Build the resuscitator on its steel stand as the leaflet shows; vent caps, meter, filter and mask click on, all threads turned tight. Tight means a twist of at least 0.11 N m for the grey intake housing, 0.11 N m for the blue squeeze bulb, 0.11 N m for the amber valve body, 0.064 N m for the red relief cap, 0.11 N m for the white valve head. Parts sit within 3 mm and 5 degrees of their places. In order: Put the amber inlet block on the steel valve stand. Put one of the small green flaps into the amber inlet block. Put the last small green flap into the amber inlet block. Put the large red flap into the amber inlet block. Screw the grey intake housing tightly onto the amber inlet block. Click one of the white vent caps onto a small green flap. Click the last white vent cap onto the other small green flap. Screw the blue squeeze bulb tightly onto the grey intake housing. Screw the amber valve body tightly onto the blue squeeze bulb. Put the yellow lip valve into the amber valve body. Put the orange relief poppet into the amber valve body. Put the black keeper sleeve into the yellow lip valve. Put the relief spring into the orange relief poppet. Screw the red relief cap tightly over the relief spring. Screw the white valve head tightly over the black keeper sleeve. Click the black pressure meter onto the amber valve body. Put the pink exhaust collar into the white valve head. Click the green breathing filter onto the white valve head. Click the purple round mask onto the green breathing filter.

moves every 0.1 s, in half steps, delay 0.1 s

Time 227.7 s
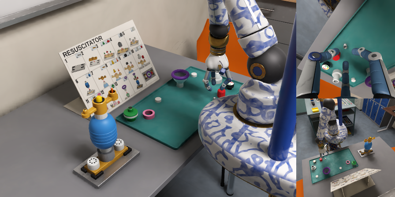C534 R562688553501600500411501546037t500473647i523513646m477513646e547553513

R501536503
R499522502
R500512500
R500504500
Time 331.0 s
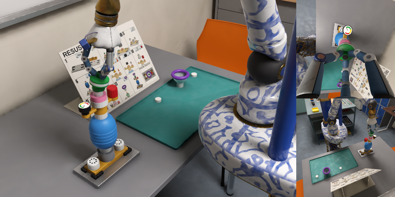C534 R461619467480598499447490584016t500484646i513508646m486508646e553540457

R486502500501500491500e470516480
R484502499501500481500e447528472
R482502498501500474500e432536476
R487506501502500475500
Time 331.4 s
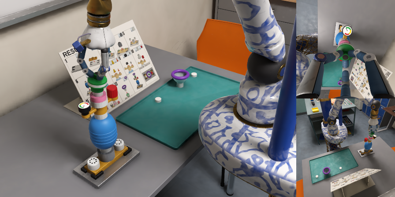C534 R458619466490599500447495584016t500484646i513508646m486508646e546543454

R494508501501500481500
R498510499
R500512500
hold
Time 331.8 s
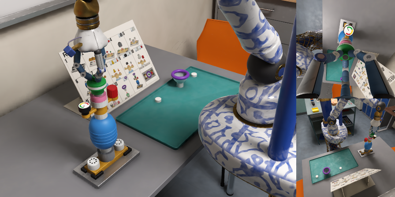C534 R457621466501600500447501584016t500484646i513508646m486508646e537549452

hold
R500500500
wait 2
R500504500
R500510500
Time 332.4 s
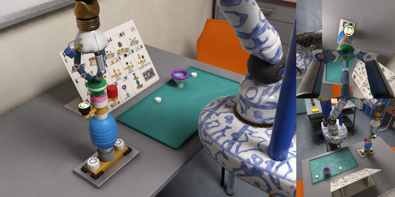C534 R457622466501600500447501584016t500484646i513508646m486508646e537549452

R500514500
R500520500
R500524500
R498526499
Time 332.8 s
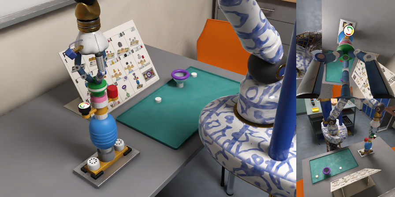C534 R457623467500600500447500585015t500485645i513508645m486508645e537549452

hold
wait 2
R497516501
R497506501
R498498499
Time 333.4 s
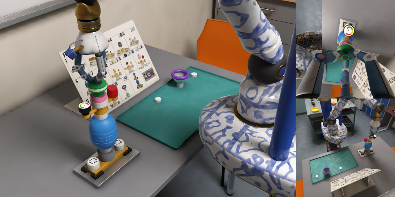C534 R457623467500600500447500585015t500485645i513508645m486508645e536549452

R500490500
R500488500
hold
R500492500
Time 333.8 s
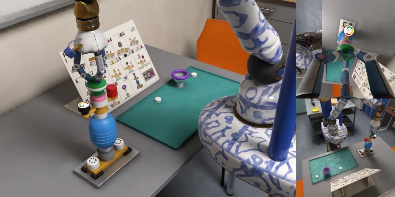C534 R457621467501600500447501584016t500484646i513508646m486508646e537549452

hold
hold
hold
R500502500
R500506500
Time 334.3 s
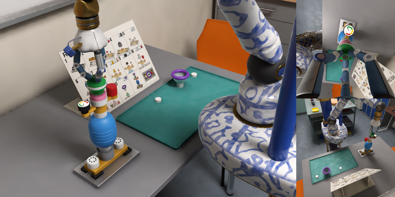C534 R457621467501600500447501584016t500484646i513508646m486508646e537549452

R500508500
R503508499
R503506499
hold
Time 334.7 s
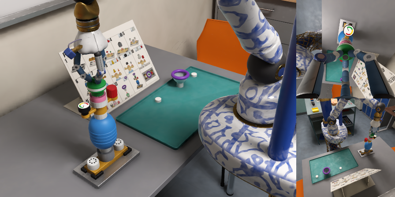C534 R457622467501600500447501584015t500484646i513508646m486508646e536549452

hold
Rt500509496i488493494m512493494
Rt500499500i499500500m501500500
Ri501500500m499500500
Rt500499500i501501500m499501500
Rt500498500i502501500m498501500
Rt500497500i502501500m498501500
R500504500t500491500i509505500m491505500
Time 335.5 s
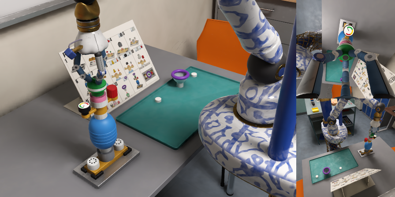C534 R457622467500600500446500584020t500482646i515509646m484509646e537549452

Rt500486501i517509501m484509501
Rt500482500i524513500m477513500
Rt500482500i521512500m476514500
Rt500482500i515509500m483509500
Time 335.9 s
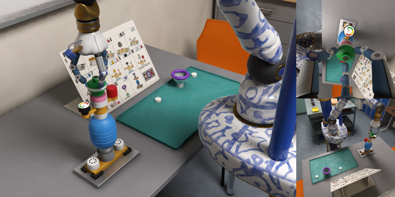C534 R457623466501600500446501584058t500465646i533519646m467519646e536549452

Rt500482500i513508500m487507500
Rt500483500i512507501m490506501
hold
hold
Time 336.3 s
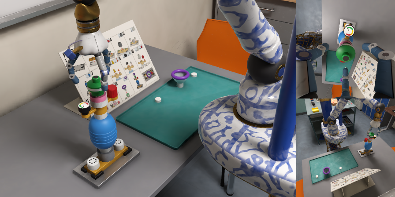C534 R457623466501600500447501584098t500443647i549528647m450529646e536549452

hold
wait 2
R500496500
R500488500
R502474501
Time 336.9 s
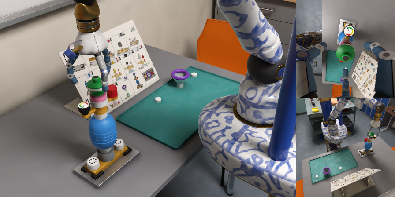C534 R457622466501600500446501584104t500440646i552530647m448530647e536549452

R504462505
R509458516
R519464532
R531472554501498498500
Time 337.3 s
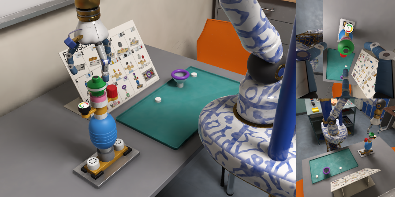C534 R458615469500600500446500584104t500440646i552530647m448530647e538547453

R544482575501496498500
R550492587500496500500e534478528
R554500592500496500500
R557508595501496498500
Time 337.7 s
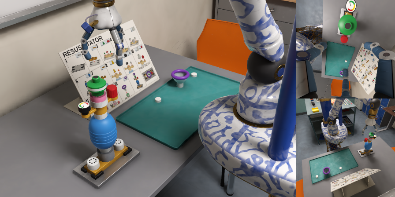C534 R468612485500600500444501583104t500440646i552530647m448530647e544543459

R557512598501496498500
R555516597500496500500
R555520594503496499500
R555524594503496499500
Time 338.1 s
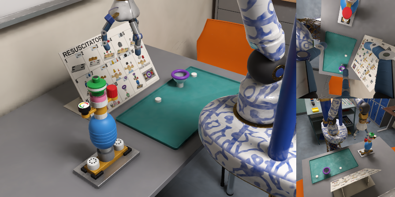C534 R480615505500600499442501581104t500440646i552530647m448530647e550540466

R553524593501496498500
R557528595501496498500
R555532594503496499500e489504519
R553534590502496501500e481508521
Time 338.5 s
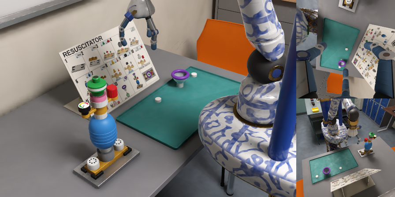C534 R492621525501600500439501579104t500440646i552530647m448530647e552539472

R551536589500496500500
R553540590501496498500
R552542588503496499500
R552546585503496499500
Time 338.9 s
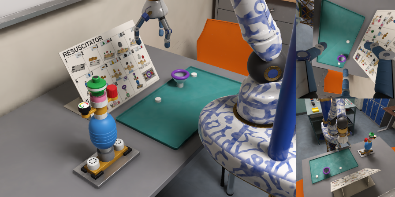C534 R503629544501600499437501577104t500440646i552530647m448530647e547541478

R550550587503496499500
R549554585502496501500
R547558582500496500500
R548564580501496498500
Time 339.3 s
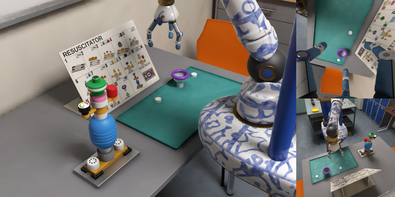C534 R514640562501600500434501575104t500440646i552530647m448530647e541546489

R544568575503496499500e472540563
R542574571502496501500e476544565
R538582566502496501500
R532586557502496501500
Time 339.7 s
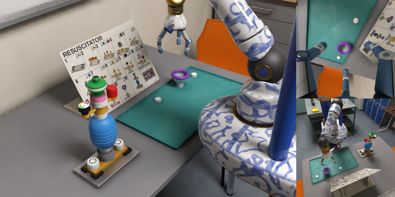C534 R524655578501600499432501573104t500440646i552530647m448530647e535555503

R525590546503496499500
R518584531
R509572518
R505558511
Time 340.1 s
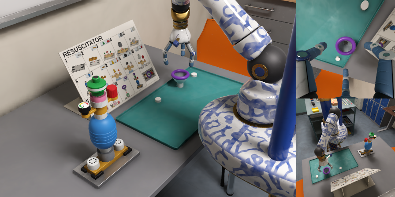C534 R529674586501600500430501572104t500440646i552530647m448530647e532566517

R501544506
R500528500
R498516499
R498508499
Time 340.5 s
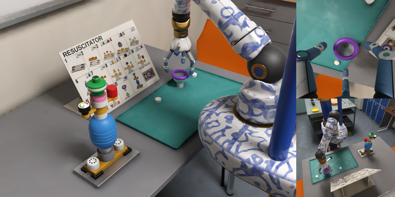C534 R530682587501600500430501572104t500440646i552530647m448530647e531571521

hold
hold
hold
R500506500499500502500t500509500i497498500m504498500
R500512500e497510505
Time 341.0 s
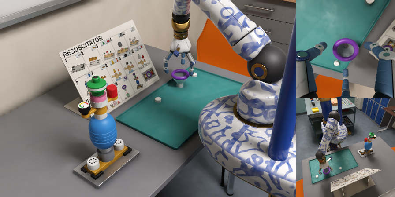C534 R529683587501600500430500572104t500440646i552530647m448530647e531571521

R500520500t500506500i497498500m504497500e494514506
R500524500i496498500m504497500e496514509
R500520500499500502500t500499500m504497500e499512509
R500516500i496498500m504498500
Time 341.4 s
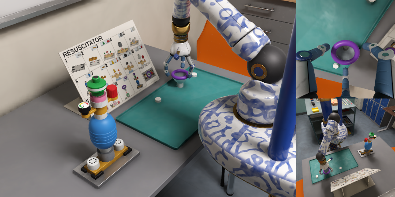C534 R529688587500600500430500572092t500447647i548528647m453527647e531574523

Rt500501500i496498500m504498500
Rt500503500i496498500m504498500
Rt500505500i496498500m504498500
Rt500505500i496498500m504498500
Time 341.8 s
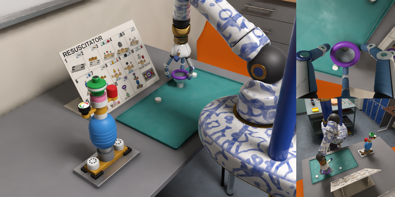C534 R529689587500600499430500572084t500449647i544525647m458524647e530575524

Rt500505500i496497500m504498500
Rt500505500i496497500m504497500
Rt500499500i500500499m500499500
Rt500516497i479488495m520488495
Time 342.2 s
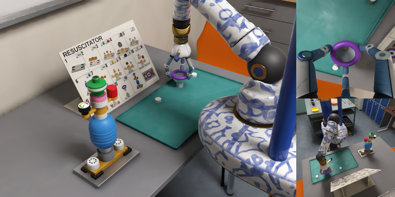C534 R529689587500600499430500572077t500453647i541524647m460523647e530575524

Rt500533490i460477483m539477483
R500492500t500545481i449471469m551471468
R500482500t500543483i451472471m549472470
R501466498t500539485i454473475m546473474
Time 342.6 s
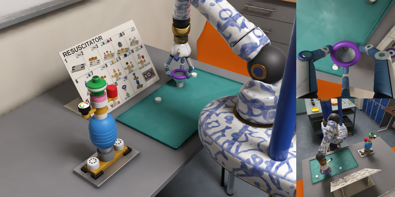C534 R529688587500600499430500572072t500456646i539523646m462522646e530575523

R501450498t500535488i457475479m542475478
R498428496500498500500t500532490i460476482m539476481
R494414491t500530491i462477483m537477483
R491404482500498500500t500529492i463478485m536478484
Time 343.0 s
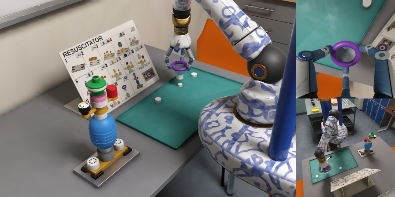C534 R529676586500600499430500571073t500456646i539523646m462522646e532569520

R484398473500498500500i464479485
R481400463498496499500e510452442
R474404456498496499500t500529492
R468408447498496499500
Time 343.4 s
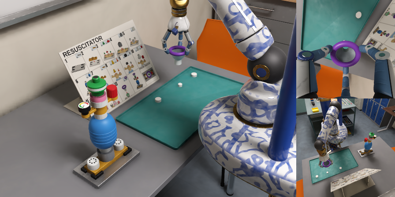C534 R526655580500600500428500570073t500455646i539523646m462522646e535558509

R467410442498496499500
R463418437498496499500
R459424432498496499500
R458430429498496499500
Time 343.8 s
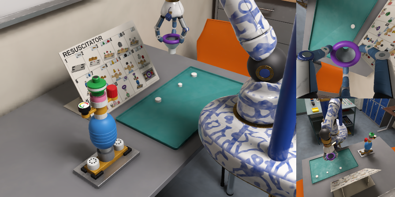C534 R518636568500600500426500568073t500455646i539523646m462522646e540548496

R456432425499496502500
R455436424499496502500
R452440420498496499500
R452444417498496499500e524484461
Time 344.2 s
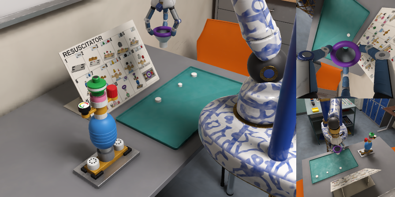C534 R508622552500600500424500566073t500455646i539523646m462522646e548542484

R452446417498496499500
R450450413497496501500
R448454415499496502500
R450458413499496502500
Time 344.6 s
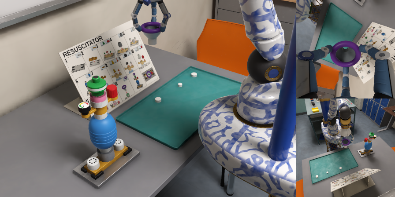C534 R498611534500600500423500563073t500455646i539523646m462522646e554539477

R449460411498496499500
R446462411498494499500
R446466411
R447470410499496502500
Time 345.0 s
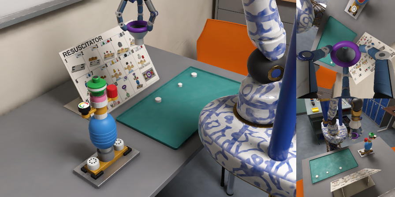C534 R486603515501600500420501561073t500455646i539523646m462522646e556538473

R447472410499496502500
R446476408497496501500
R446480408498496499500e465514469
R447484407498496499500
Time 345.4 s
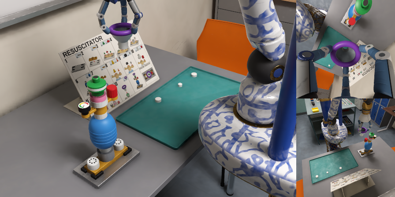C534 R475597496501600500419501558073t500455646i539523646m462522646e552539469

R447488407499496502500
R447496410499496502500
R450504416
R460516430
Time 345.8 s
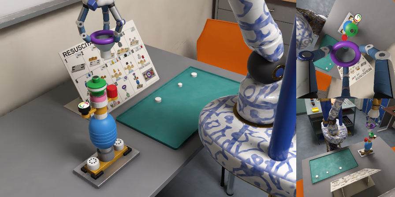C534 R463595477501600500417501556073t500455646i539523646m462522646e543543462

R470524448499498502500
R484528470
R493526486
R498520496
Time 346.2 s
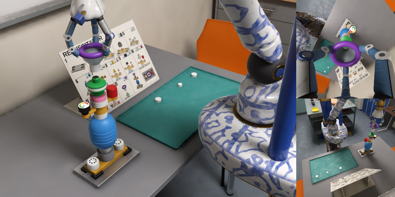C534 R458600467500600500417500555073t500455646i539523646m462522646e538546458

R500512500
R501506503
hold
hold
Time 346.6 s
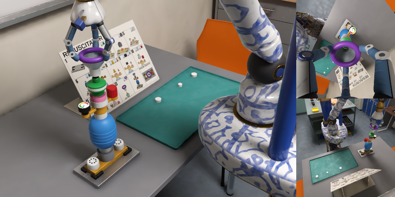C534 R457603467500600500417500555073t500455646i539523646m462522646e538546458

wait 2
R511502502499500512500
R521506504499500523500
R527508503498500528500
R521512502499500526500
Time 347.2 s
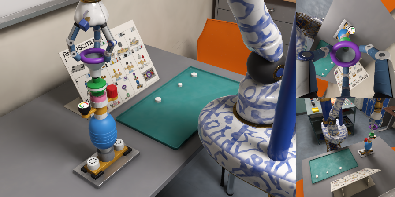C534 R459604467492600499417494555073t500455646i539523646m462522646e545542459

R509512501
R500506500
R491502499499500497500
R486500500501500491500
